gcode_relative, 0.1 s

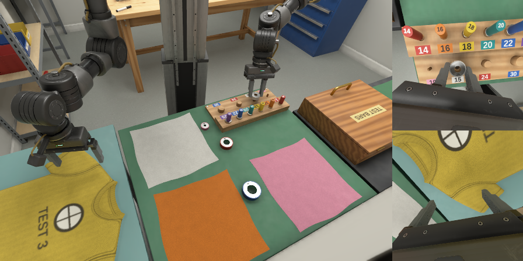R 409 -356 879, 0 0 -100, 0 -100 0, 110. L 130 279 849, 26 0 -97, 0 -100 0, 36. Base. Camera 772 -69 1406, -64 10 -76, 12 99 2

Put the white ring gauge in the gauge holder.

T2 G91 G1 X0.0 Y0.0 Z0.0 A0.0 B0.0 C0.0 S30.7
